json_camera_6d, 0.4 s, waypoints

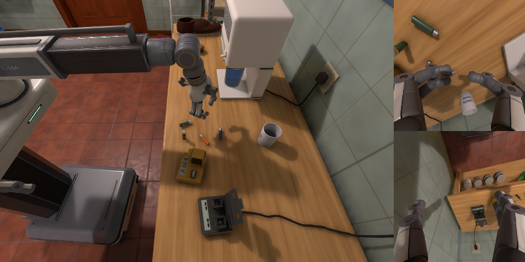R -303 151 256, 21 60 77, 15 -80 58, 126, tips 0 -75 146, 12 74 147, -12 74 147. L 40 -79 664, 26 51 82, 57 -77 30, 28, tips 0 23 129, 12 -22 130, -12 -22 130. Camera 589, 2 -56 -83
{"right": {"position": [-0.303, 0.151, 0.256], "rotation": [-0.966, 0.006, 0.260, 0.151, -0.802, 0.578], "gripper": 0.126, "thumb": [0.000, -0.075, 0.146], "index": [0.012, 0.074, 0.147], "middle": [-0.012, 0.074, 0.147]}, "left": {"position": [0.040, -0.079, 0.664], "rotation": [-0.783, -0.387, 0.488, 0.566, -0.769, 0.297], "gripper": 0.028, "thumb": [0.000, 0.023, 0.129], "index": [0.012, -0.022, 0.130], "middle": [-0.012, -0.022, 0.130]}}

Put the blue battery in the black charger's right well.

{"right": {"position": [-0.303, 0.151, 0.256], "rotation": [-0.966, 0.003, 0.257, 0.151, -0.802, 0.577], "gripper": 0.126, "thumb": [0.000, -0.075, 0.146], "index": [0.012, 0.074, 0.147], "middle": [-0.012, 0.074, 0.147]}, "left": {"position": [0.059, -0.053, 0.675], "rotation": [-0.394, -0.710, 0.583, 0.869, -0.494, -0.015], "gripper": 0.028, "thumb": [0.000, 0.024, 0.129], "index": [0.012, -0.021, 0.130], "middle": [-0.012, -0.021, 0.130]}}
